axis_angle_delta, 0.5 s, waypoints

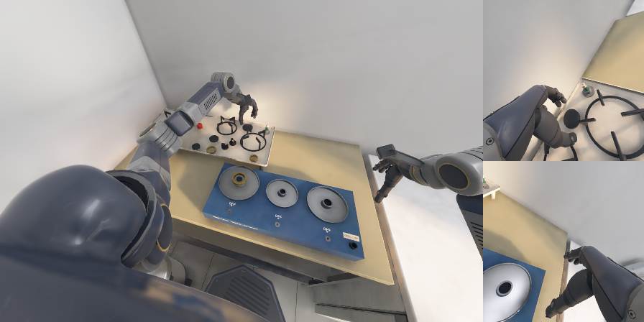R 514 -198 209, 0 0 -100, 100 0 0, 96, tips 15 -12 123, 21 106 124, 4 106 125, -13 107 122, -28 104 102. L 693 319 145, 1 -1 -100, -95 31 -2, 64, tips 15 -7 125, 24 -86 126, 6 -86 125, -10 -40 66, -21 -39 59. Base. Head 28 50. Camera 103 37 611, 56 30 -77, 47 -88 0

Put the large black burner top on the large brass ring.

right position: 0.0 0.0 0.0
left position: 2.6 1.1 -3.7; rotation: 0.65 -0.74 0.19 0.6; gripper: 6.4; thumb: 0.0 -0.1 0.0; index: 0.0 0.0 0.0; middle: 0.0 0.0 0.0; ring: 0.0 0.0 0.0; little: 0.0 0.0 0.0
base: 0.0 0.0 0.0
head: -0.2 0.0
